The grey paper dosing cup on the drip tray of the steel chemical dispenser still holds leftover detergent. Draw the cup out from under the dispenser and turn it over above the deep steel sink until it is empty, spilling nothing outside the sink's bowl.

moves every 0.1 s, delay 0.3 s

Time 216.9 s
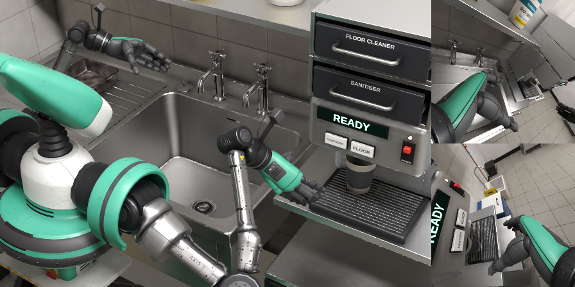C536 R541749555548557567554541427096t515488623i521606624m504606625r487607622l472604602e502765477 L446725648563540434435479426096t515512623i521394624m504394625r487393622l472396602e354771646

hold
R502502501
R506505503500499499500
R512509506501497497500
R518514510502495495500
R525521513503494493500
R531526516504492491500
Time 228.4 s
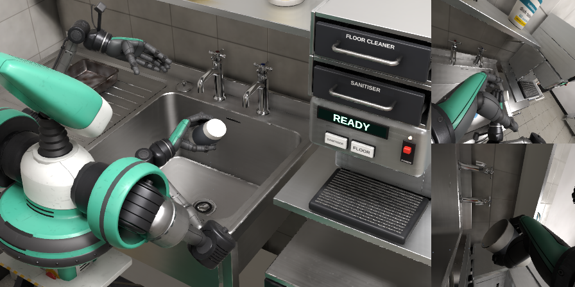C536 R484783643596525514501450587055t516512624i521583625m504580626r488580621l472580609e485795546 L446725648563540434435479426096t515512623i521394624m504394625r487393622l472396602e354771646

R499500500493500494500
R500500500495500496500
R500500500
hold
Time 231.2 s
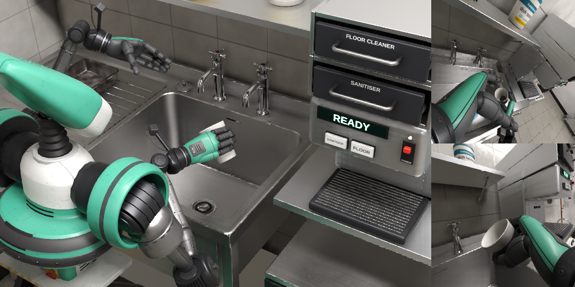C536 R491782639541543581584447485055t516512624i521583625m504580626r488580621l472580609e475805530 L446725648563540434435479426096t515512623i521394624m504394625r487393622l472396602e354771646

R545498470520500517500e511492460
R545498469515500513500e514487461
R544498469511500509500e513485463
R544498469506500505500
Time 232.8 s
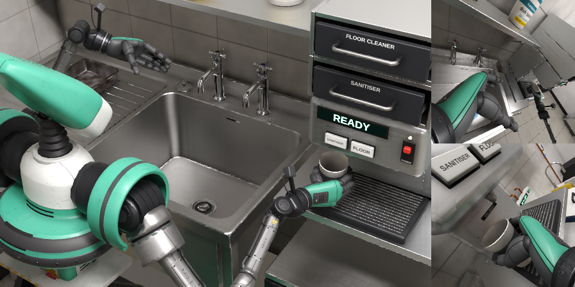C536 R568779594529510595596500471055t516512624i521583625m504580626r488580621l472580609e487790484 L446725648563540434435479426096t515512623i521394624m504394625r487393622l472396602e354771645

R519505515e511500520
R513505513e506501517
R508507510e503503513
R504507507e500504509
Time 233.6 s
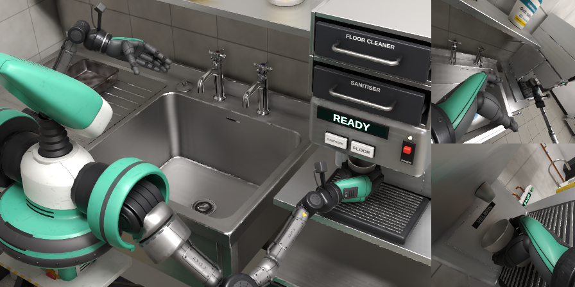C536 R585783602529510595596500471055t516512624i521583625m504580626r488580621l472580609e498788497 L446725648563540434436479426096t515512623i521394624m504394625r487393622l472396602e354771646

hold
hold
Rt500504500i500498500m500498500
Rt499500500i500501500m499500500r499500500
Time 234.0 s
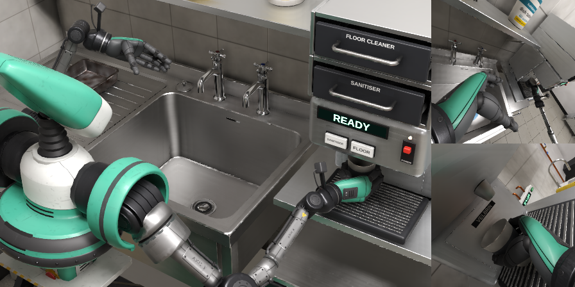C536 R585783603529510595596499470054t516512624i521583625m504580626r488580621l472580609e497788498 L446725648563540434435479426096t515512623i521394624m504394625r487393622l472396602e354771646

Rt500499500m500501500r500501500l500501500
Rt500499500i500502500m500502500r500502500l500502500
Rt500498500i500503500m500503500r501503500l500503500
R500500500501500500500t500497500i500503500m500503500r500504500l500504500
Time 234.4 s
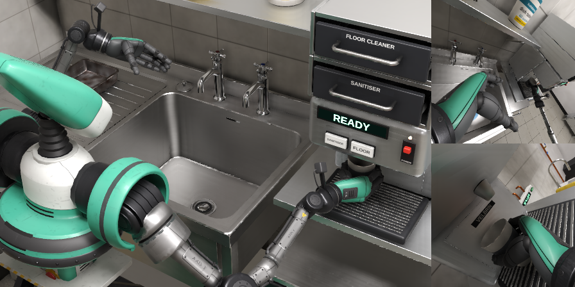C536 R585783603530510595596499470056t516511624i521583625m504580626r487580621l472580609e497788498 L446725648563540434435479426096t515512623i521394624m504394625r487393622l472396602e354771646

Rt499491500i500508500m500509500r500510500l501508500
Rt499488500i500511500m500513500r500514500l501511498
Rt499491500i500508500r500511500
Ri500504500l499507498
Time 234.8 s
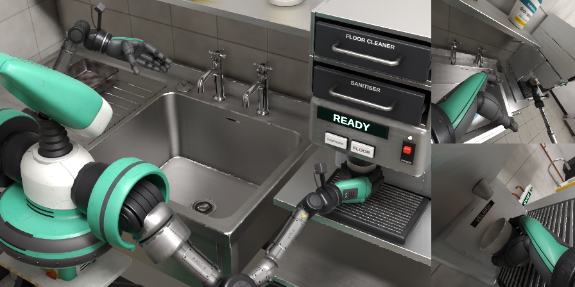C536 R586784602530510595595500470062t516508624i521586625m504584626r488584621l472585609e497789498 L446725648563540434435479426096t515512623i521394624m504394625r487393622l472396602e354771646

hold
Rl499502499
R499499498t500495500i500505500m500506499r500506500l500506497
R499499495t500490499i500507500m500510500r500510500l500507496
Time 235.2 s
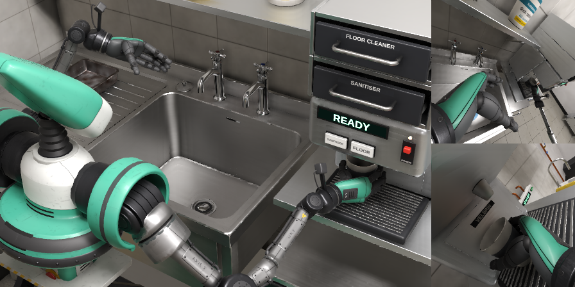C536 R586784602530509595595500470083t515497624i521596625m504596626r488596622l473595607e497789498 L446725648563540434435479426096t515512623i521394624m504394625r487393622l472396602e354771646

R498499490r500509500
R496498485i500505499r500505500l499507497
R494498480
R493497475e494493475
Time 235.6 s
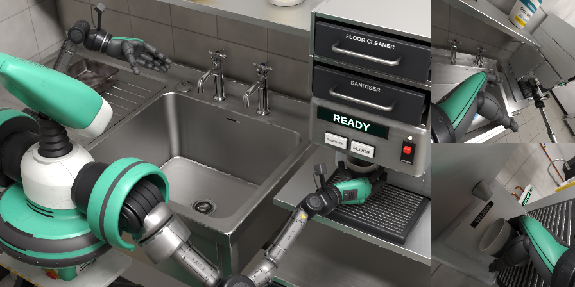C536 R585783601530509595595500470096t515491624i521602625m504603626r488604622l473599605e496789497 L446725648563540434435479426096t515512623i521394624m504394625r487393622l472396602e354771646

R491497472e491492472
R490496469e485497474
R491495466e481498474
R490496464e480495472
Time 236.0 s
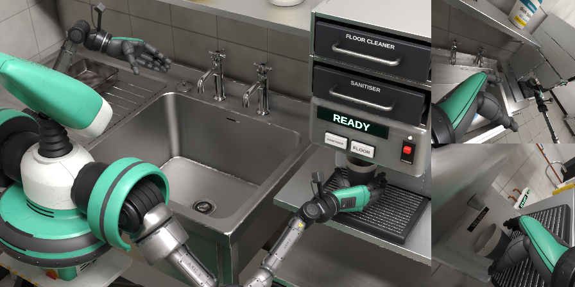C536 R582783591530510595595500470096t515488623i521605624m504606626r488607622l472604602e494787489 L446725648563540434435479426096t515512623i521394624m504394625r487393622l472396602e354771646

R490496465e480492472
R491496468e482492476
R493496475e486493482
R496498484e490495488
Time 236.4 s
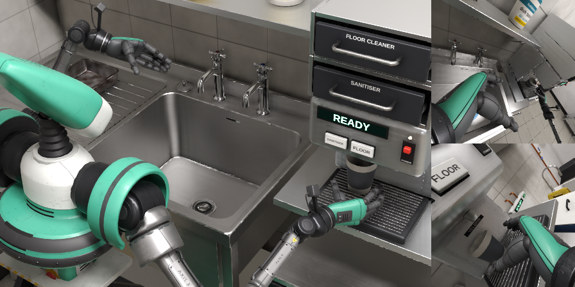C536 R577781577530510595595500470096t515488623i521605624m504606626r488607622l472604602e486785477 L446725648563540434435479426096t515512623i521394624m504394625r487393622l472396602e354771646

R498499491e494497494
R499499497e498499498
hold
hold
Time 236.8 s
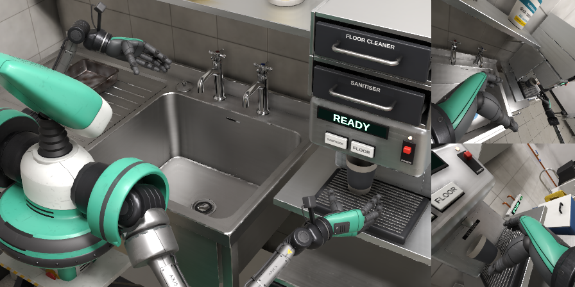C536 R575780567530510595595500470096t515488623i521605624m504606626r488607622l472604602e480782469 L446725648563540434435479426096t515512623i521394624m504394625r487393622l472396602e354771646

hold
hold
hold
hold
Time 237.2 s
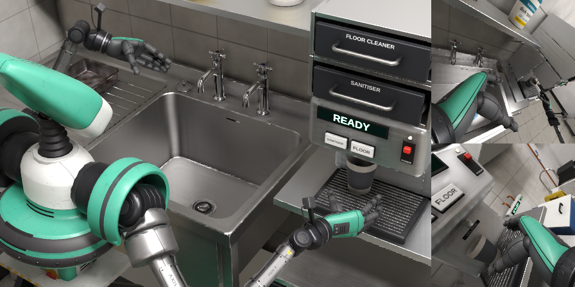C536 R575779567530509595595500470096t515488623i521605624m504606626r488607622l472604602e479781468 L446725648563540434435479426096t515512623i521394624m504394625r487393622l472396602e354771646

hold
hold
hold
hold
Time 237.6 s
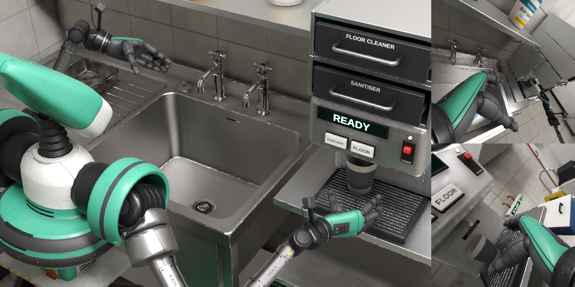C536 R574779567530509595595500470096t515488623i521605624m504606626r488607622l472604602e479781468 L446725648563540434435479426096t515512623i521394624m504394625r487393622l472396602e354771646

hold
hold
hold
hold
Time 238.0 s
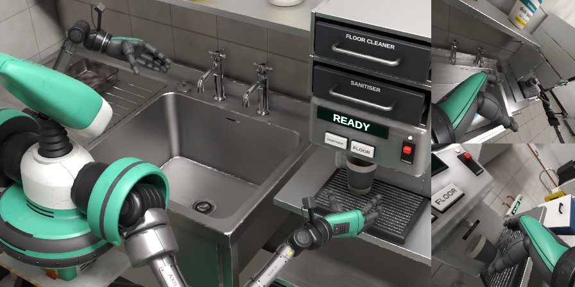C536 R575779567530509595595500470096t515488623i521605624m504606626r488607622l472604602e479781468 L446725648563540434435479426096t515512623i521394624m504394625r487393622l472396602e354771646

hold
hold
hold
hold
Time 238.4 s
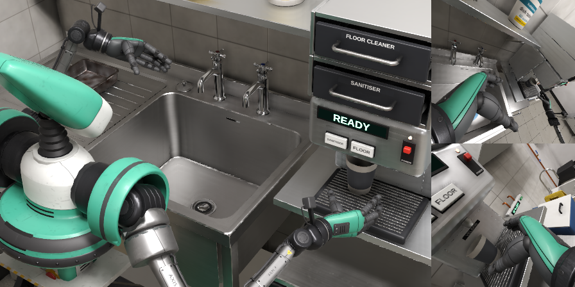C536 R575779567530509595595500470096t515488623i521605624m504606626r488607622l472604602e479781468 L446725648563540434435479426096t515512623i521394624m504394625r487393622l472396602e354771646

done
